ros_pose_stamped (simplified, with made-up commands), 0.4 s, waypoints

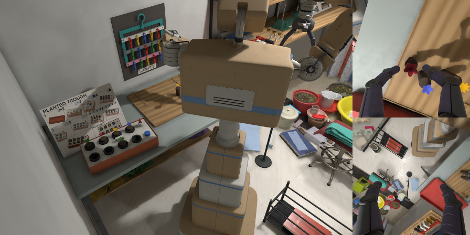R 292 -252 528, 0 0 -100, 0 100 0, 126, tips 0 -74 146, 0 74 147. L 374 307 111, -18 3 -98, 17 99 0, 49, tips 0 33 146, 0 -33 146. Base. Camera -975 -89 1127, 70 27 -66, 31 -95 -5
right_pose: {position: {x: 0.2920, y: -0.2523, z: 0.5282}, orientation: {x: 0.000, y: -1.000, z: 0.000, w: 0.001}}
right_gripper: {position: 0.1261}
right_thumb: {thumb_x: 0.0000, thumb_y: -0.0744, thumb_z: 0.1461}
right_index: {index_x: 0.0000, index_y: 0.0736, index_z: 0.1467}
left_pose: {position: {x: 0.3737, y: 0.3072, z: 0.1113}, orientation: {x: -0.085, y: -0.992, z: -0.009, w: 0.090}}
left_gripper: {position: 0.0492}
left_thumb: {thumb_x: 0.0000, thumb_y: 0.0330, thumb_z: 0.1458}
left_index: {index_x: 0.0000, index_y: -0.0328, index_z: 0.1464}
base: {forward: 0.0000, left: 0.0000, turn_left: 0.000}

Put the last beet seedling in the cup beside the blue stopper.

left_pose: {position: {x: 0.3740, y: 0.3062, z: 0.0787}, orientation: {x: -0.085, y: -0.992, z: -0.008, w: 0.088}}
left_gripper: {position: 0.0402}
left_thumb: {thumb_x: 0.0000, thumb_y: 0.0280, thumb_z: 0.1458}
left_index: {index_x: 0.0000, index_y: -0.0278, index_z: 0.1464}
